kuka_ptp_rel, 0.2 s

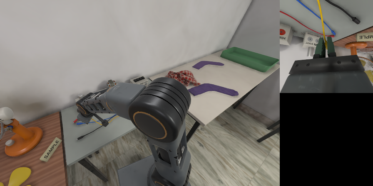R joints -37 9 116 0 26 -17, 440 281 92, 39 29 -88, -78 61 -15, 10. Torso joints 336. Base. Camera 17 137 589, 68 -26 -68, -36 -93 0

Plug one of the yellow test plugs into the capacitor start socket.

PTP_REL {A1 1.87, A2 4.73, A3 -6.13, A4 -0.55, A5 5.55, A6 11.89}
GRIP(0.0)
